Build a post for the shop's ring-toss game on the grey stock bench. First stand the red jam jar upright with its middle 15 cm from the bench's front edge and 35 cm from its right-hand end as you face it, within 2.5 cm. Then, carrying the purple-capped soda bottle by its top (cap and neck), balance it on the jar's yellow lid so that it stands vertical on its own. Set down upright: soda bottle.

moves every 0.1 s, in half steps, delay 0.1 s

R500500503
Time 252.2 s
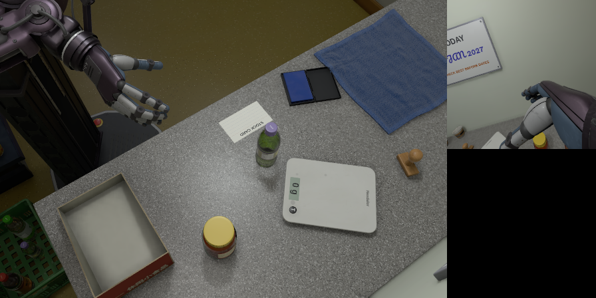C563 R470635345587548508516487402081t513490603i518589604m503590605r489590602l476588586e369626335

hold
Ri501500500r500491501l500498501
R502498504m501500500r500464495l502480506
Ri502500500m502500500r502446473l505455497
Rr502455456l506448474
Rl504465460
hold
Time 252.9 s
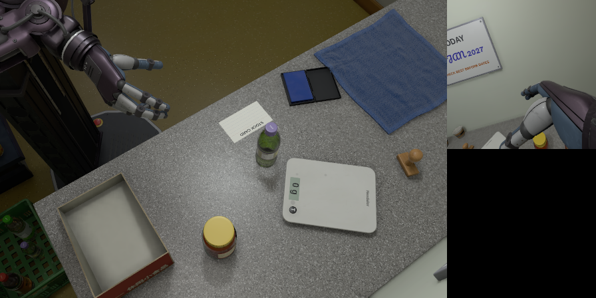C563 R470635345587548508516487402081t513490603i519589604m505590605r491537579l480545584e369626335

Rl500499486
Rr500500498l501500498
R500504500r500500498l501500498
R501510496500500503500
R501522486503500507500r500500498
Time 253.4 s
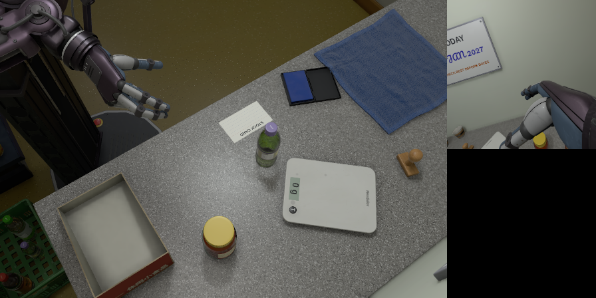C563 R470635345587548508516487402081t513489603i520589604m505590605r491533559l482532552e369626335

R500536476505500511500l500500499
R501556464505498511500
R503572455506498509500r500500499
R505586449504498508500
R504592446504498505500r500501499
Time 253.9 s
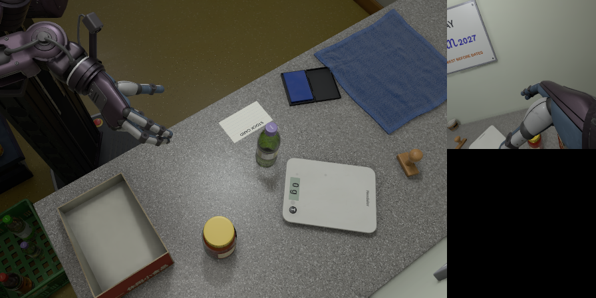C563 R470646338584553511518492402081t513489603i520589604m505590605r491533557l482532550e366626336

R507600446502498504500
R510602448
R513602451500500503500
R514600453500502503500
R518602454501504506500
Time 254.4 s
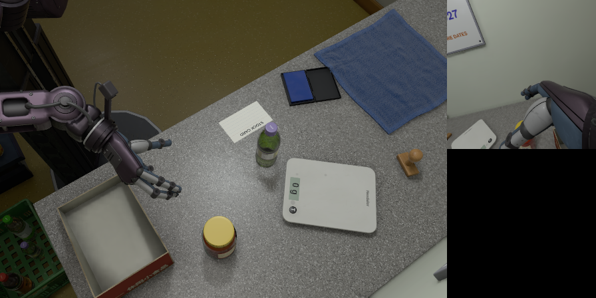C563 R472670324582555513520495402081t513489603i520589604m505590605r492534556l482532550e367632334

R522602456500504507500
R525598459500506510500
R527594463501508513500
R526582467502508514500
R526568474503508517500
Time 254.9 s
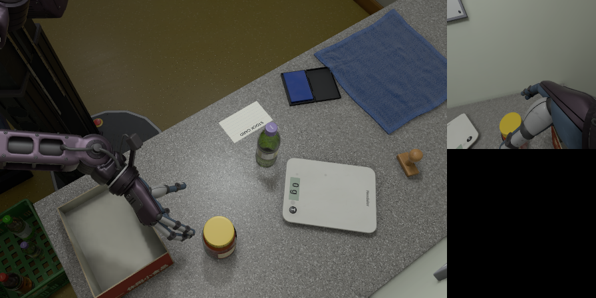C563 R477695313579560511516497401081t513489603i520589604m505590605r492534556l482532550e378641331

R520548482502506514500
R514530491502506511500
R507516497
R503504500500502503500
hold
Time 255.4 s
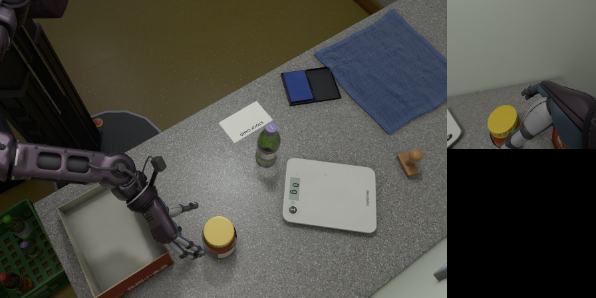C563 R481706309573568509512500401081t513489603i520589604m505590605r492534556l482532550e387646330

hold
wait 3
R499498504
hold
hold
hold
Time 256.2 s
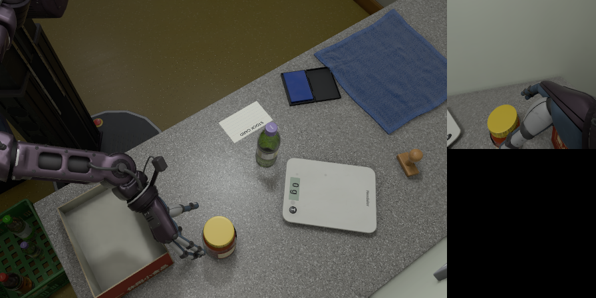C563 R481706309573568509512500401081t513489603i520589604m505590605r492534556l482532550e387646330

R505502504
R512510504
R524520505
R533530506
R537534507
R534532507t500505501i500494501m500495500
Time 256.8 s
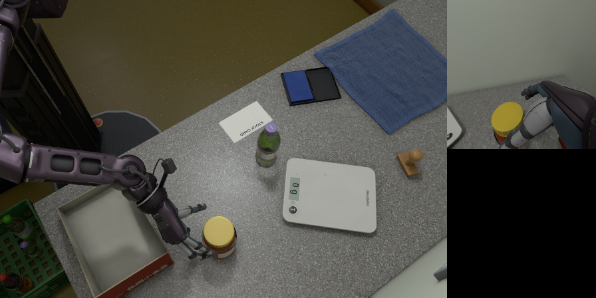C563 R486711309573568509512500401081t513489603i520589604m505590605r492534556l482532550e392649330

R525522506
R516514504t500504501m500495500
R508506503t500505501i500498500m500499500
Rt500501500i501500500m500498500
Rt500501500i500501500
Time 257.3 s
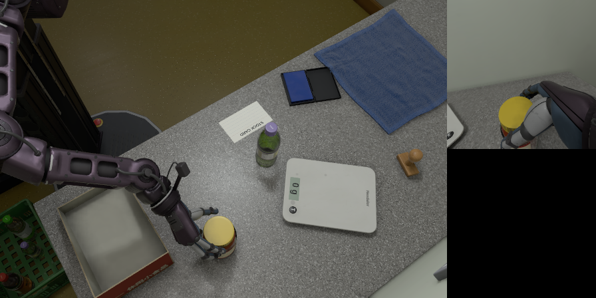C563 R491715310573568509512500401075t513496605i520582605m505585605r492534556l482532550e398653331

Rt500505500i500494500m500494500
Rt500512500i500488500m500488500
Rt500503500i500499500m500499500
Rt500509501i500497501m500496500r500500498l500501499
Rt501518500i499494501m500494500l500500498
Rt501528497i499485500m500486498r500500497l501500498
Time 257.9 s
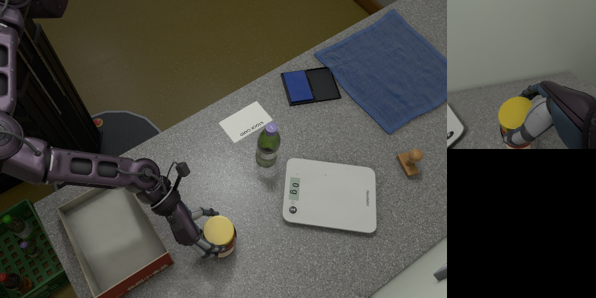C563 R491715310573568509512500401064t513502605i520578606m505578605r492534555l482532550e398653331

Rt501525497l501500498
Rr500500498l501500498
Rr500500498l500500498
R499492502m500489499r500500498l500500498
R498484503r500500498l500500498
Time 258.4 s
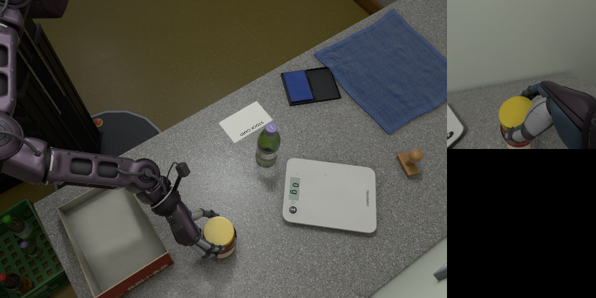C563 R491715310573568509512500401057t513506605i520576606m505575605r492534552l483533547e398653331

R498470506
R497458508t503524497r500500498l500501498
R496460509
R494468508
R495482506t505524497r500501498l500501499
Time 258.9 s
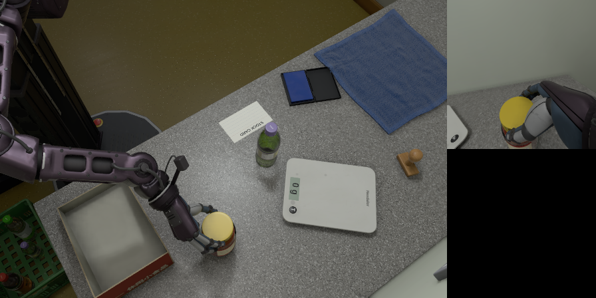C563 R491709311573568509512500401057t510506605i520576606m505575605r492533549l482534544e396651331

hold
hold
hold
R495496511
R490496517t505524497r500501499l500501500
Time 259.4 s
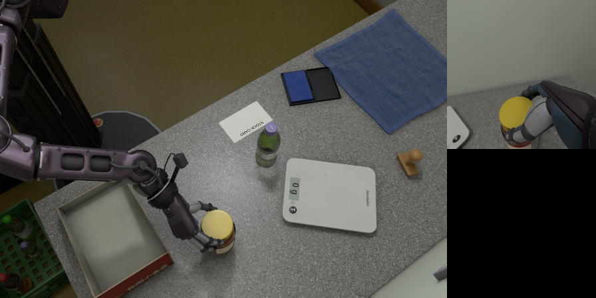C563 R491708311573568509512500401057t511506605i520576606m505575605r492534548l482534543e395650330

R482496532499494502500
R476496544499486502500
R468496565500480500500
R461496578501480498500
R455500591500480500500
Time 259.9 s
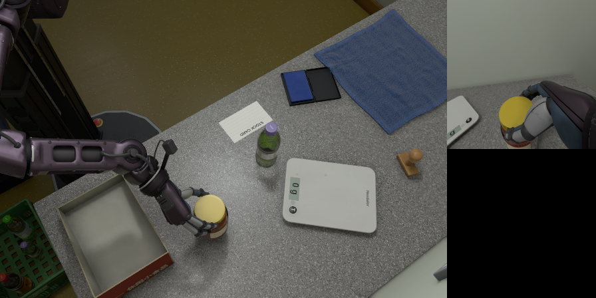C563 R486708321571569515521500402057t513506605i520576606m505575605r492535547l482535543e391648330

R452502594500482500500
R451504595500480500500
R455508591500482500500
R459512581500484500500
R465516569500488500500
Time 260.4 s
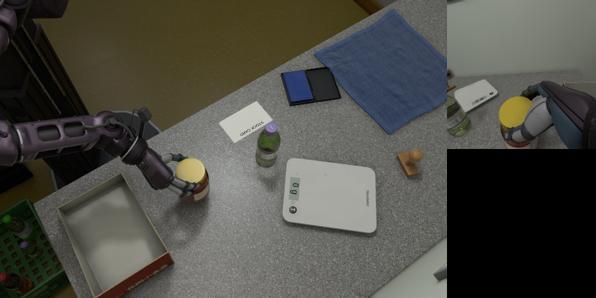C563 R475710343568569526535500406057t513506605i520576606m505575605r492535547l482535543e386645330

R477518550
R485520531
R494516515
R497514508t502518498i499490500m500492499r500501500
Rt500506500i500497500m500497500
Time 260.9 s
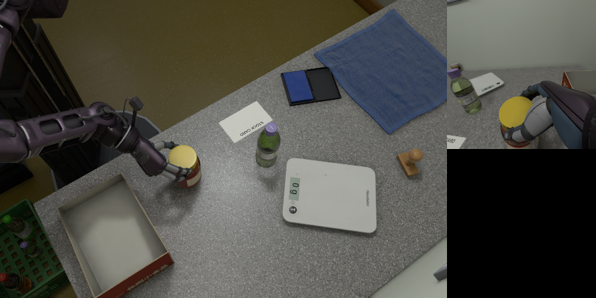C563 R470715352567569528539500408057t513506605i520576606m505575605r492535547l482535543e388647330

Rt500499500i500501500m500501500r500499500
Rt500497500i500503500m500503500r500499500
Rt500496500i500505500m500505500
Rt500490500i500509500m500510500r500499503l500499503
R500500503i500506500
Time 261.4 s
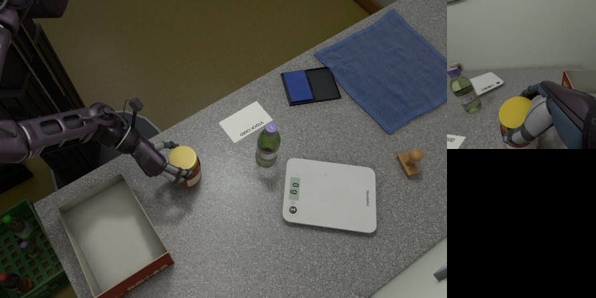C563 R470715352567568528539500408066t513501605i520580606m505579606r492535547l482535543e388648330

Rm501505500r500499506l500499503
hold
Rl501498503
Rm500499500r500500503l501499503
hold
hold
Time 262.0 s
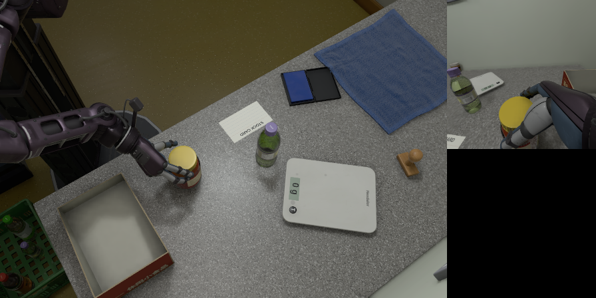C563 R470715352567569528539500408080t513493604i520585606m505585606r492534555l482533549e388648330

R499492502l500500501
R500484500
R504468501
R513456502500498500500t500506500i500496500m500495500
R533446506501498498500t500512500i500490500m500489500
R550440509502496497500t500512500m500489500
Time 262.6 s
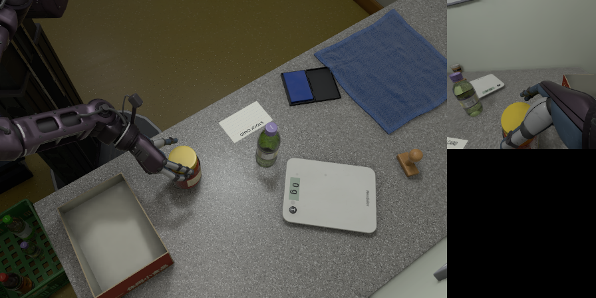C563 R471710352567569529539500408077t513494605i520584606m505584606r492534555l482533550e386646330

R572442513502496497500t500510500i500491500m500490500
R584446514502496494500t500504500i500497500m500495500
R593454515502494494500t500503500i500497500m500497500
R596460517502494494500i500498500
R593468518502494494500i500497500
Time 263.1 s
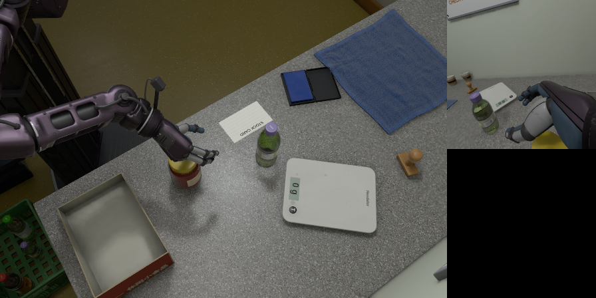C563 R488697354568566532543500410052t513508605i520573606m505571606r492534555l482533550e393648330

R586478518503494492500t500505500i500499500m500497500
R573486515503494492500t499500500i500499500m500499500
R559494510503496492500t500499500e543512512
R539498508502496494500
R524500505502496494500
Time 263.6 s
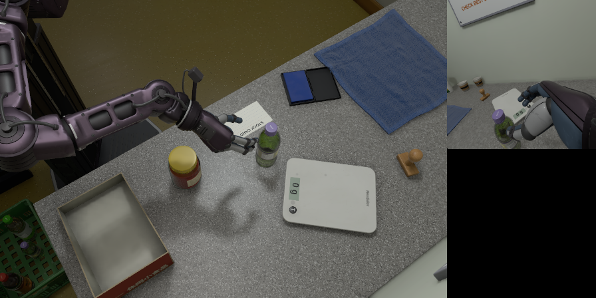C563 R508692358570561538547500412048t513510605i520571606m505570606r492534555l482533550e407655333

R508502503502496497500
R502500501
hold
hold
hold
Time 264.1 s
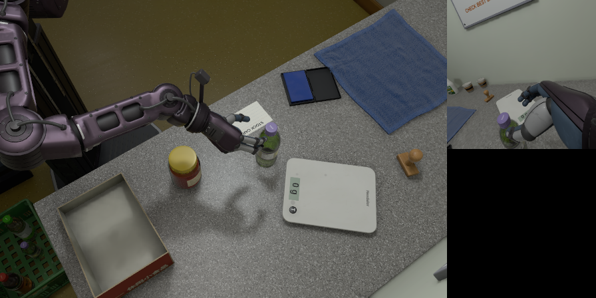C563 R511692358570559540549500413049t513508605i520571606m505570606r492534555l482533550e409655334

R504504505
R510508510
R523518516
R532526521
R536530521
R534528522t500504500i500497500m500496500
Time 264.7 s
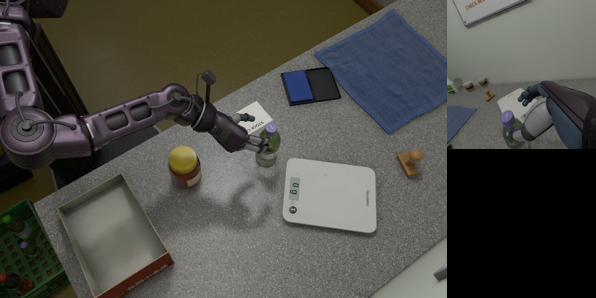C563 R515695360570559540549500413049t513508605i520571606m505570606r492534555l482533550e413658335

R524520518
R515512513t500504500
R507506507i500499499m500498499
R502502504t500509499i500496499m500495499r500500499l500500499
Rt500504499i500498499m500498499r499500500l500499500
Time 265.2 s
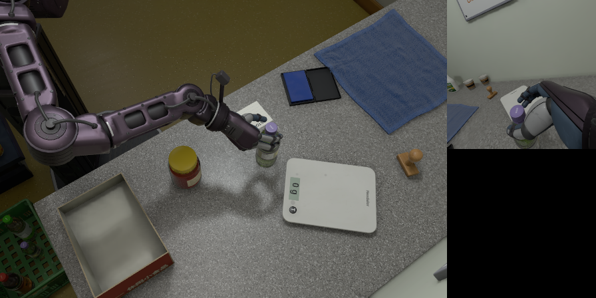C563 R521700364570559540549500413042t513512605i520568606m505566605r492534555l482533550e419662339

Rt500504500i500495500m500495500l500500501
Rt500509500i500489500m500489500r500500501l500500501
Ri500489501
Rt500502500i500497500m500501500
Rt500504499m500499499r500500499l500500499
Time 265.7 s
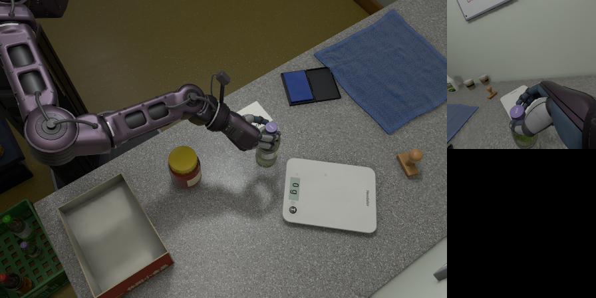C563 R521700364570559540549500413024t513521605i520557605m505557606r492534556l482533550e419662339

Rt501513496i499498498m500496497r500500497l500500498
R499496502t502518494i499493497m499491496l501500498
R499492502i499493498l501500498
R497482500t501518494i499491498m499488496r500500498l501501498
R494470501500500497500r500500498
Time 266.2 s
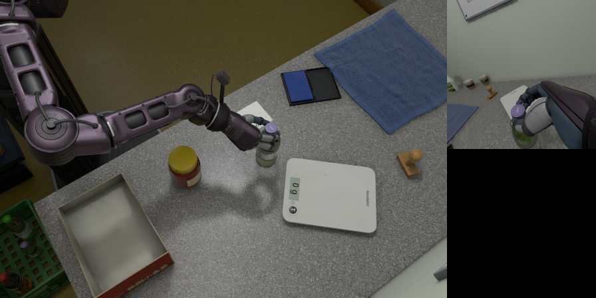C563 R521700364570559540549500413022t513524604i519558604m505558604r492534553l482533548e419662339

R492460501t501517495r500500498l500500498
R489464502r500500498l500500498
R492472501
R493484503t502518494i500492498m500490497r500500498l500500498
hold
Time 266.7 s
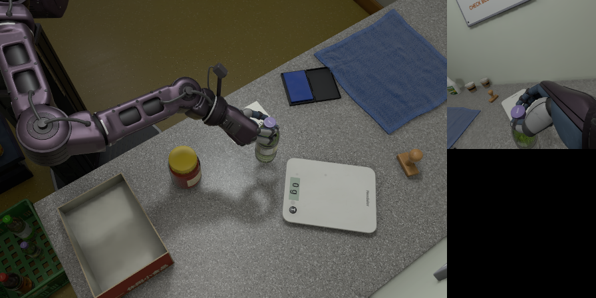C563 R520693363571558540549500413021t512523604i519557605m504557604r492533550l482534545e417659337

hold
Rr500501499l500501499
hold
hold
hold
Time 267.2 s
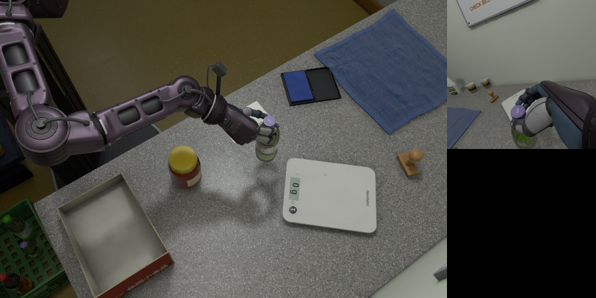C563 R520693363571558540549500413021t512523604i520557605m504557605r492534548l482534544e417659337

R496498502r499501499l500501499
hold
hold
hold
hold
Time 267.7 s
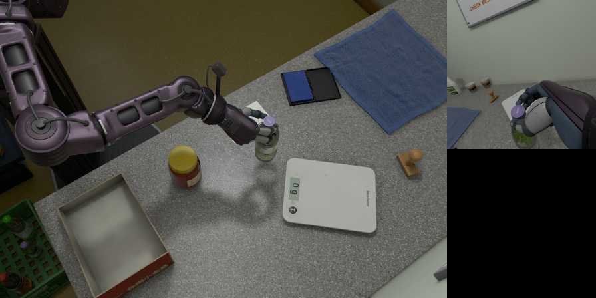C563 R519693363571558540549500413021t512523604i520557605m504557605r491535547l482535543e417659337

R494490501
R490482500
R480466498
R470452498
R453436493
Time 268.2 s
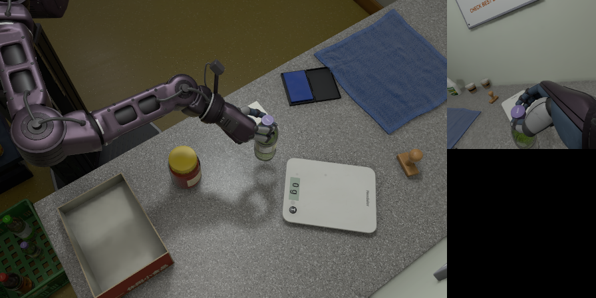C563 R518690363571558540549500413021t512523604i520557605m504557605r491535547l482535543e415657336

R441428490
R424426485
R414432482499498502500
R404442480t503518494m501489496r500501499
R399454479
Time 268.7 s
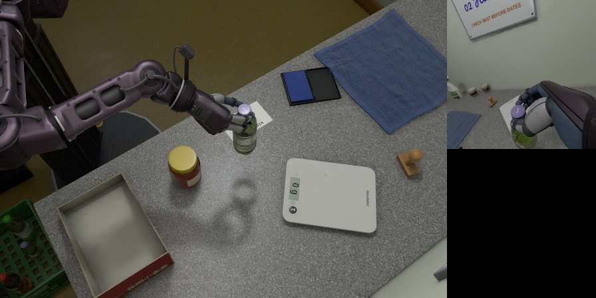C563 R503675360571559540549500413021t512523604i520557605m504557605r491535547l482535543e401649331

R396466480e385464496
R396480480e382466506
R405498481e387474513
R420510484
R444518489
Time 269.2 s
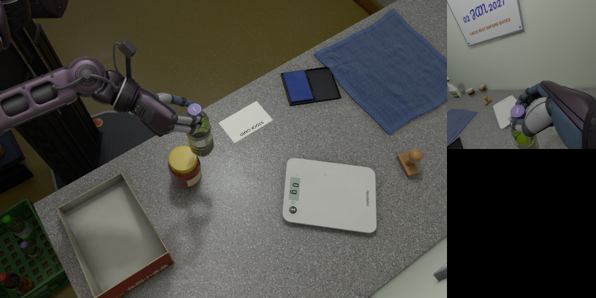C563 R479668354570559540550499413021t513523604i520557605m506557605r491536547l482535543e374641331

R466522495
R484522498
R496516499
hold
R500500503
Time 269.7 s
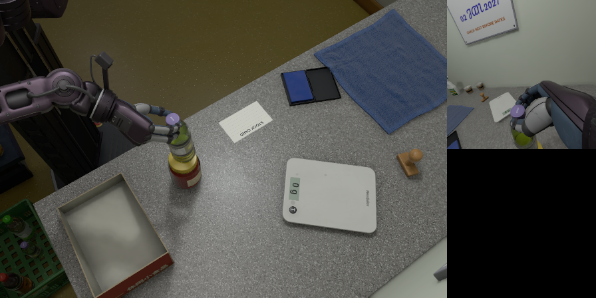C563 R470673352570559540550500413021t513523604i520557605m506557605r491536547l482535543e365639334

hold
hold
hold
hold
hold
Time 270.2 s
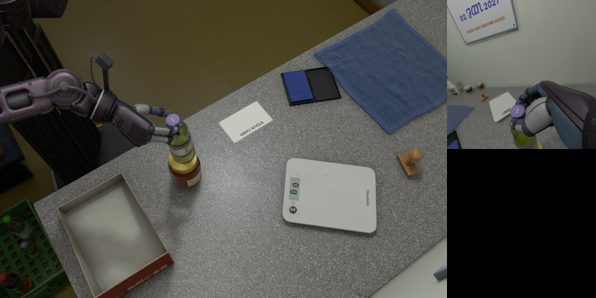C563 R470673352570559540550500413021t513523604i520557605m506557605r491536547l482535543e365639333

R503500502
hold
hold
R500498503
hold
